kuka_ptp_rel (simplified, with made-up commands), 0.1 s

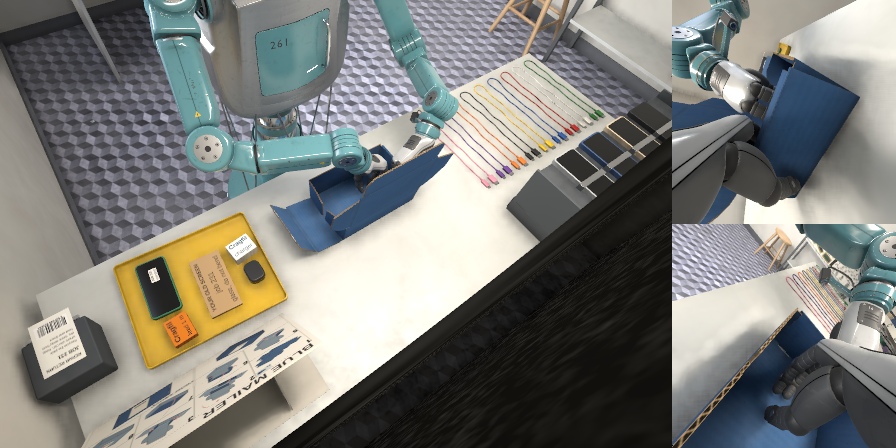R joints 60 17 -72 89 63 -62 -29, 456 29 18, 10 -8 -99, 0 100 -8, 17, tips 15 30 124, 21 59 124, 4 64 125. L joints 26 25 -24 99 63 -60 -74, 512 112 26, 45 -15 -88, -3 98 -19, 5, tips 13 -35 124, 21 -55 125, 3 -56 127. Torso joints 265. Base. Camera 892 -429 890, -38 32 -87, 56 83 6

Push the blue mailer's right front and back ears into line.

R: GRIP(27.1)
R: SET_index({index_x 0.1, index_y 1.3, index_z 0.2})
R: SET_middle({middle_x -0.9, middle_y 1.4, middle_z 0.4})
L: PTP_REL {A1 0.97, A2 0.30, A3 -0.16, A4 -0.02, A5 1.20, A6 -1.95, A7 0.82}
L: GRIP(0.0)
